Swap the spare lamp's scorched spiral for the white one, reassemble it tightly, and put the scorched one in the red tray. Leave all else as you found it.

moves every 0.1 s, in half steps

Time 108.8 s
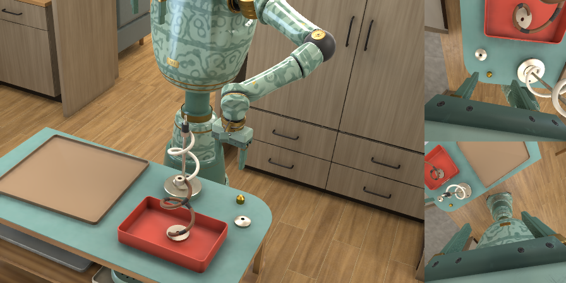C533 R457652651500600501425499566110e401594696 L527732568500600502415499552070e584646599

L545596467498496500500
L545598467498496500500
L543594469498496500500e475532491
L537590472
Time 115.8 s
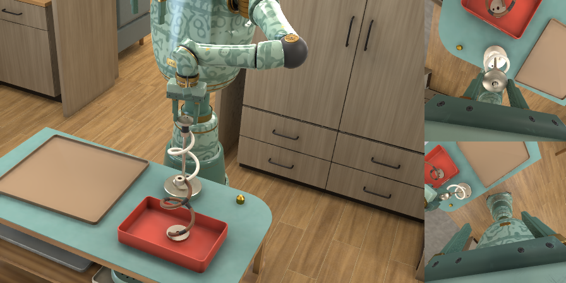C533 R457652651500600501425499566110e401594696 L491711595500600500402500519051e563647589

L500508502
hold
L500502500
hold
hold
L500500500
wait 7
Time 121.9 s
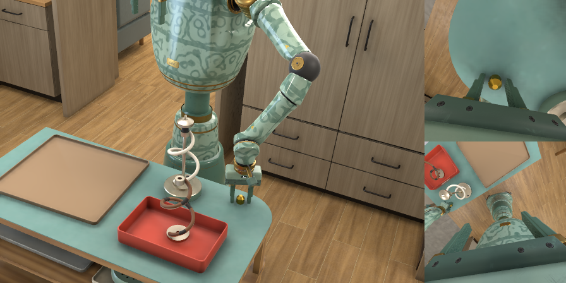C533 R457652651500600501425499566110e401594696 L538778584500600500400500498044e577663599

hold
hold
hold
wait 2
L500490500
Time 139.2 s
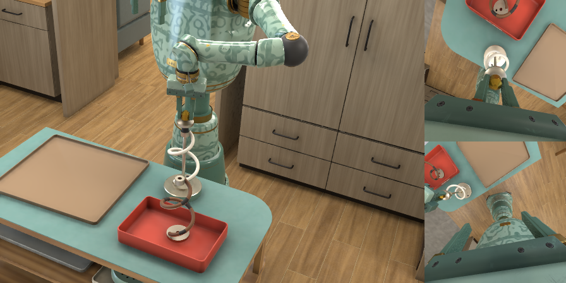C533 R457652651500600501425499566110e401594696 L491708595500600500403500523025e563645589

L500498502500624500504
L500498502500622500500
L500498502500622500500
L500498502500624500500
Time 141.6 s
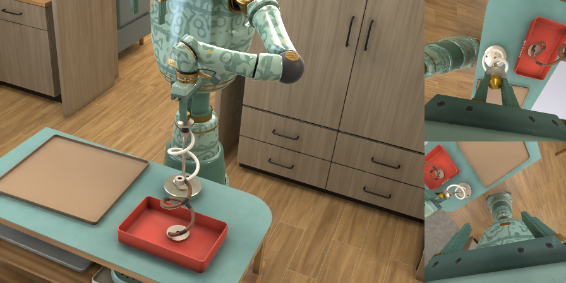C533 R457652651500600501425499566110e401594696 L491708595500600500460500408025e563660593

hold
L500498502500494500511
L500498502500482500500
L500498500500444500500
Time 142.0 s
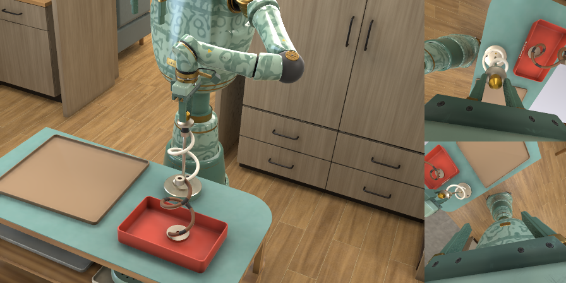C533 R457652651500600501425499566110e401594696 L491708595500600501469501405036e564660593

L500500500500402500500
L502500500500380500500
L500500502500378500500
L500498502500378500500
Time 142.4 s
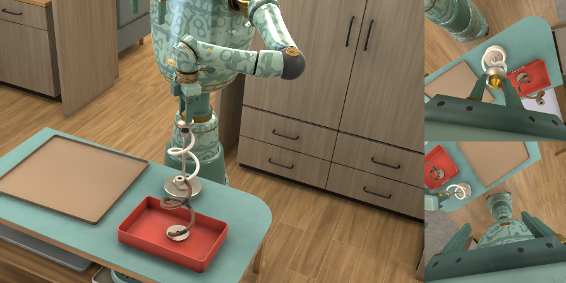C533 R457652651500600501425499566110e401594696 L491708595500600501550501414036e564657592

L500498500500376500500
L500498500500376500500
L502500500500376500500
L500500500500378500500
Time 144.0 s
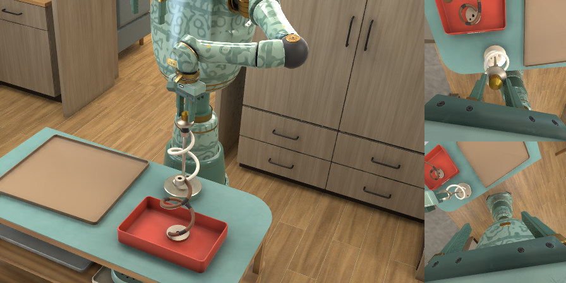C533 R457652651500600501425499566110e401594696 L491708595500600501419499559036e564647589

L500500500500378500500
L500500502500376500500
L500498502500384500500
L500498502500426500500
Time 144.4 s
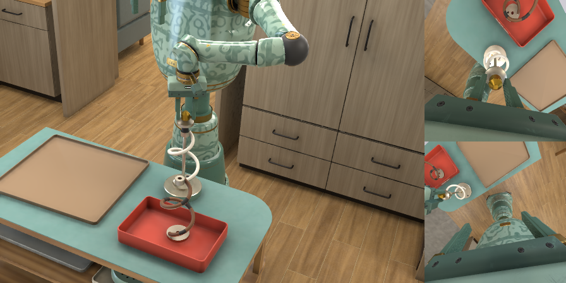C533 R457652651500600501425499566110e401594696 L492708595500600500402500480036e564645589

L500500502500472500500
hold
hold
L500498500500506500484
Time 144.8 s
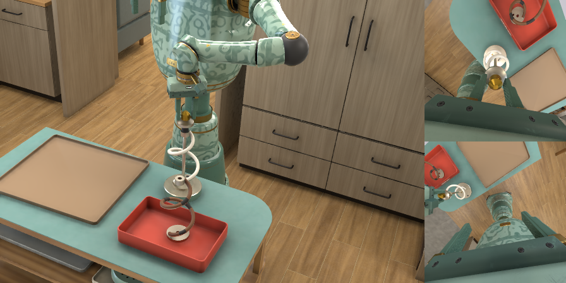C533 R457652651500600501425499566110e401594696 L492708595500600500403500475036e564644589

L498498500500518500500
L498500502500556500500
L500500502500596500500
L500500502500620500494
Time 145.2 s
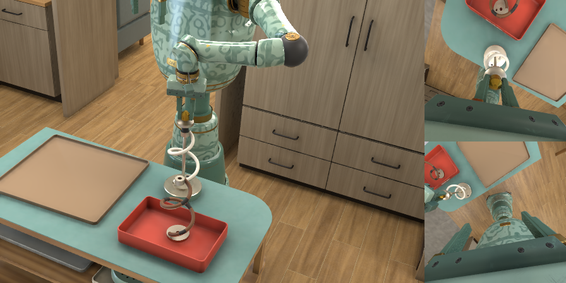C533 R457652651500600501425499566110e401594696 L491708595500600501403500523025e563645589

L500500502500624500500
L500500502500624500500
L500498502500622500500
L500498502500622500500
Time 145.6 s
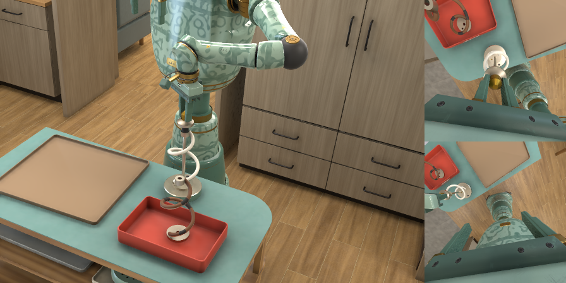C533 R457652651500600501425499566110e401594696 L491708595500600501456499590025e564647589

L500498500500624500500
L500498500500624500500
L500498500500624500500
L500498500500624500500
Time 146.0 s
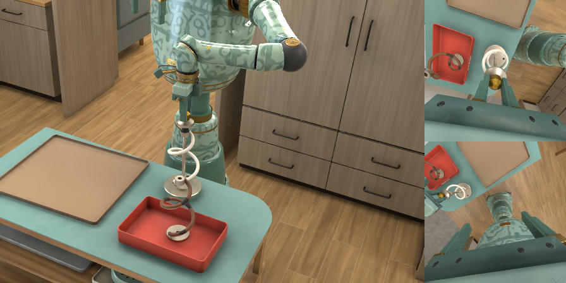C533 R457652651500600501425499566110e401594696 L491708595500600501543499590025e564650590

L500498500500624502500
L500498500500624502500
L500498500500622500500
L500498500498622500500
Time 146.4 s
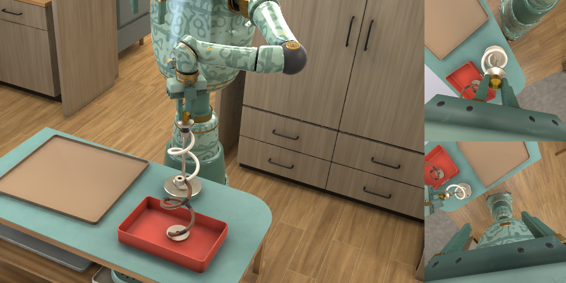C533 R457652651500600501425499566110e401594696 L491708595500600501597500524025e564652590

L500498500498624500500
L500498500500624500500e500520504
L500498500500624500500
L500498500500624502500
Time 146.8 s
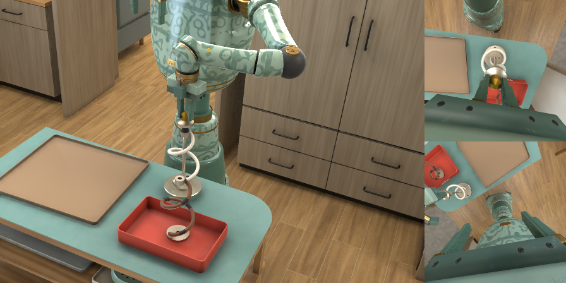C533 R457652651500600501425499566110e401594696 L491708595500600501580500440025e564656591

L500498500500624502500
L500498500500624502500
L500498500500622500500
L500498500500622500500
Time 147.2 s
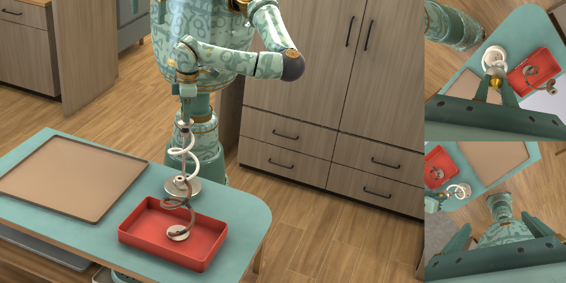C533 R457652651500600501425499566110e401594696 L491708595500600501504501400025e564658592

L500498500500616500500
L500498500500574500500
L500498500500530500500
hold
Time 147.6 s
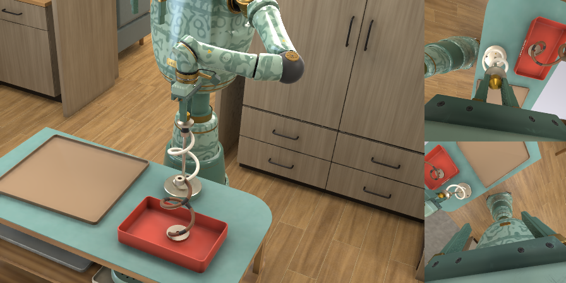C533 R457652651500600501425499566110e401594696 L491708595500600501460501408025e564660593

hold
L500498500500494500512
L500498500500482500500
L500498502500446500500
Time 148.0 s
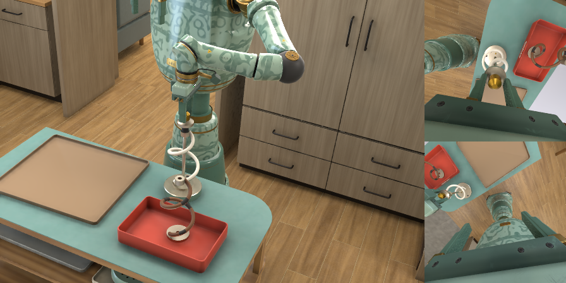C533 R457652651500600501425499566110e401594696 L491708595500600501469501405037e564660593

L500500502500408500500
L500500502500388500500
L500500502500384500500
L500500502500382500500
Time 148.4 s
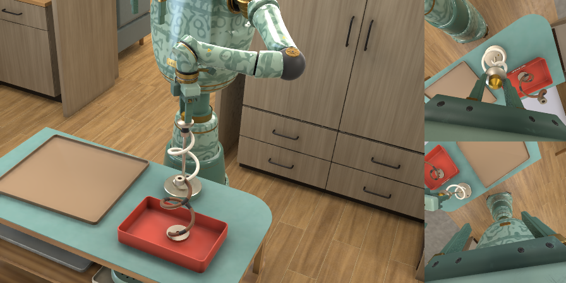C533 R457652651500600501425499566110e401594696 L491708595500600501546501411037e564657592

L500498500500382500500
L500498500500384500500
L502500500500384500500
L500500500500382500500
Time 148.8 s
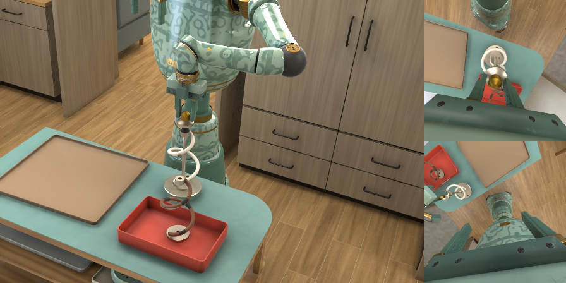C533 R457652651500600501425499566110e401594696 L491708595500600501597500476037e564654591

L500498502500382500500
L500498502500384500500
L500500502500384500500
L500500500500384500500
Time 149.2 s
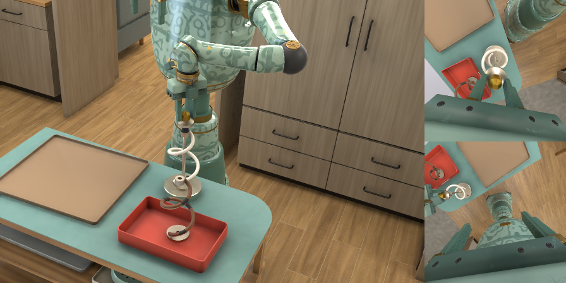C533 R457652651500600501425499566110e401594696 L491708595500600501583500556037e564652590

L500498500500384500500
L500498500500384500500
L500500500500382500500
L500500502502382500500
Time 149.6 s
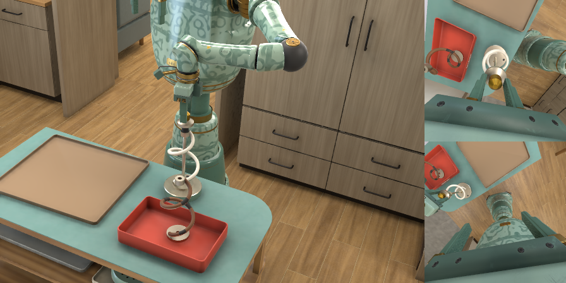C533 R457652651500600501425499566110e401594696 L491708595500600500513500599037e564650590

L500498500502382500500
L500498500500384500500
L502500500500384500500
L500500502500384500500
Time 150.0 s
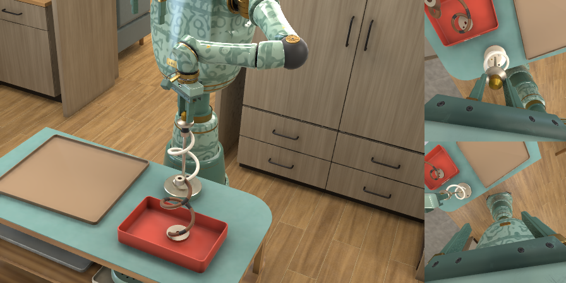C533 R457652651500600501425499566110e401594696 L491708595500600500435500576037e564647589

L500500502500390500500
L500498502500430500500
L500498500500472500500
hold
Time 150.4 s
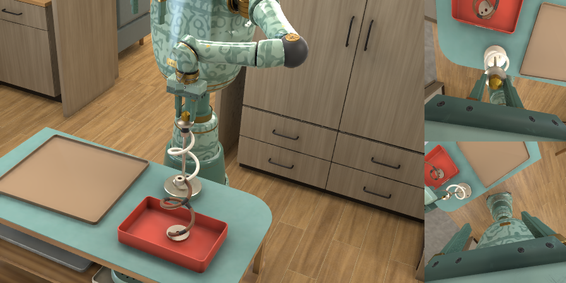C533 R457652651500600501425499566110e401594696 L491708595500600500409500542037e564646589

hold
L500500502500506500479
L500500502500518500500
L500500500500554500500
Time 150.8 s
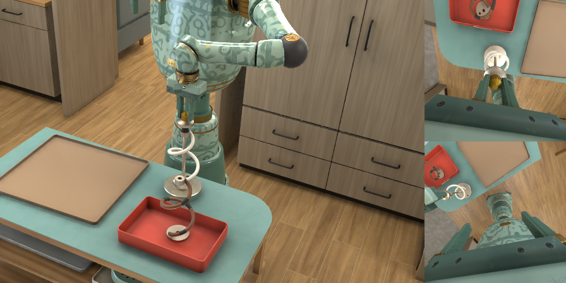C533 R457652651500600501425499566110e401594696 L491708595500600500414500551025e563646589

L500500500500592500500
L500500500500614500500
L500500500500618500500
L500500500500616500500
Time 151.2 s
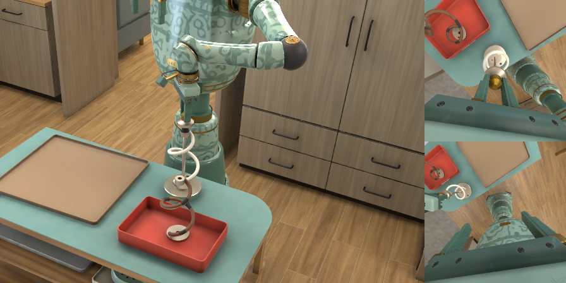C533 R457652651500600501425499566110e401594696 L491708595500600500476500597025e564648589

L500498500500616500500
L500498500500618500500
L500498500500618500500
L500498500500618500500
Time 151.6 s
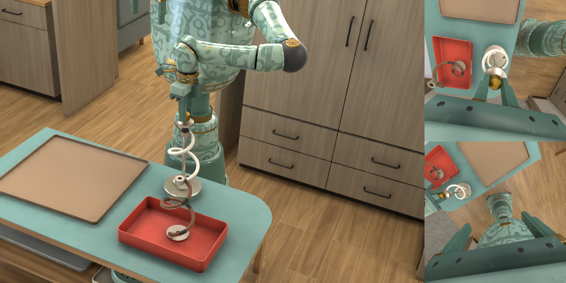C533 R457652651500600501425499566110e401594696 L491708595500600501557500582025e564650590

L500498500500616500500
L500498500500616500500
L500498500500618500500
L500498500500618500500
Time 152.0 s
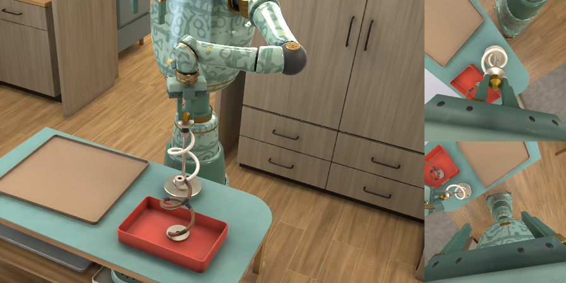C533 R457652651500600501425499566110e401594696 L491708595500600501599500512025e564653590

L500500500500618500500
L500500500500618500500e501520506
L500500500500614500500
L500500500500598500500
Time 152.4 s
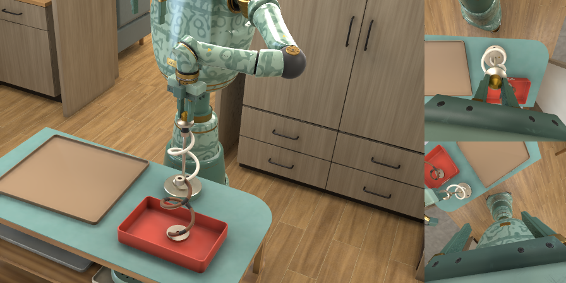C533 R457652651500600501425499566110e401594696 L491708595500600501576500435025e564656591

L500500500500580500500
L500500500500566500500
L500502500500556500500
L500502500500548500500
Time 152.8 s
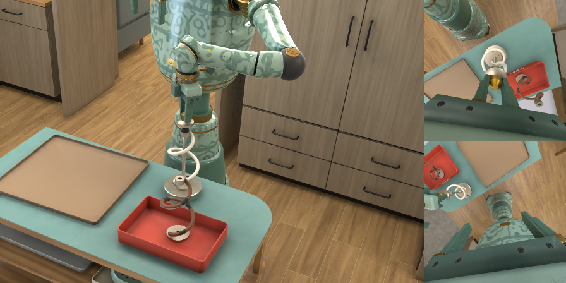C533 R457652651500600501425499566110e401594696 L491708595500600501540501408025e564657592

L500502500500542500500
L500502500500536500500
L500502500500530500500
L502500502500522500500
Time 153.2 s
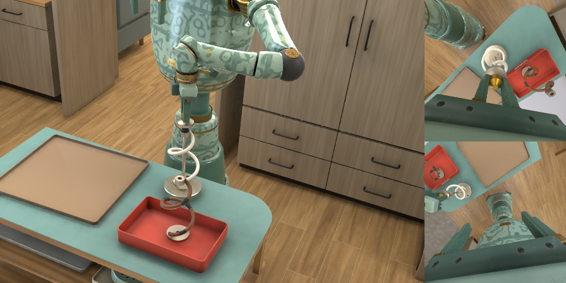C533 R457652651500600501425499566110e401594696 L491708595500600501517501401025e564658592

L502500500500516500500
L500500500500510500500
hold
hold
hold
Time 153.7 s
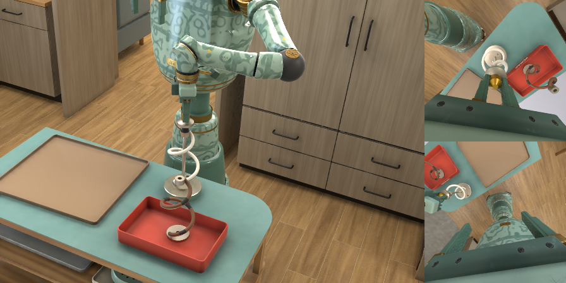C533 R457652651500600501425499566110e401594696 L491708595500600501512501401025e564659592

L500500500500514500500
L502500500500528500500
L502500500500534500500
L500500500500532500500
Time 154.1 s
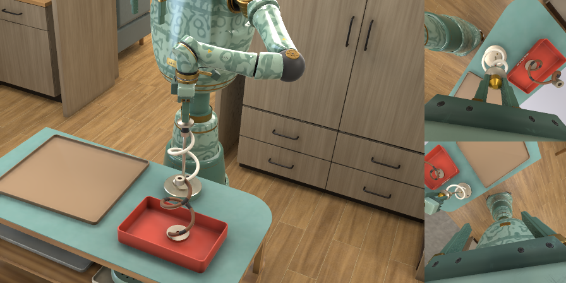C533 R457652651500600501425499566110e401594696 L491708595500600501497501400025e564659592

L500500500500528500500
L500500500500524500500
L500500500500520500500
L500500500500516500500
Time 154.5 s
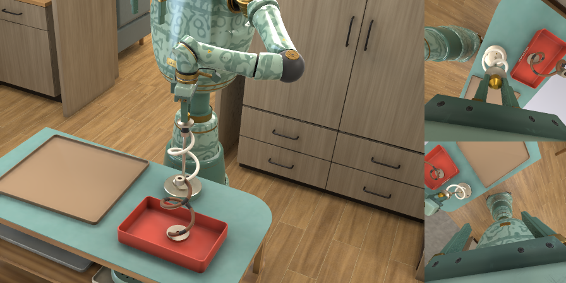C533 R457652651500600501425499566110e401594696 L491708595500600501481501402025e564660593

L500500500500514500500
L500500500500510500500
L500500500500506500500
hold
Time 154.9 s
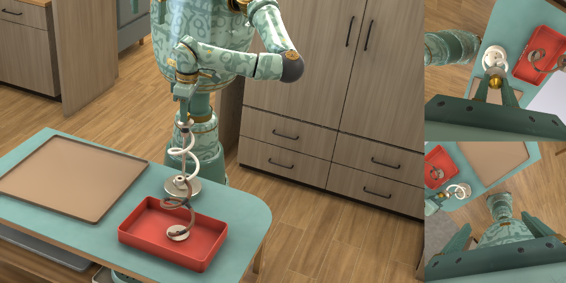C533 R457652651500600501425499566110e401594696 L491708595500600501475501403025e564660593

hold
L502500500500502500519
hold
hold
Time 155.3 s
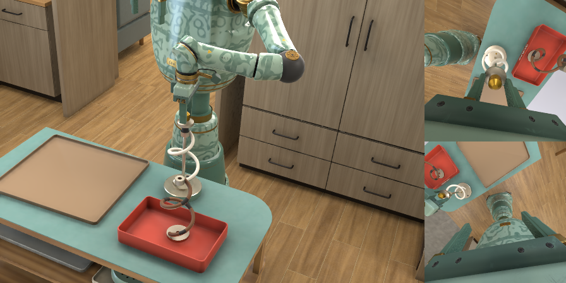C533 R457652651500600501425499566110e401594696 L491709595500600501474501403044e564660593

hold
L500494502
L498484502
L498468502500500500523
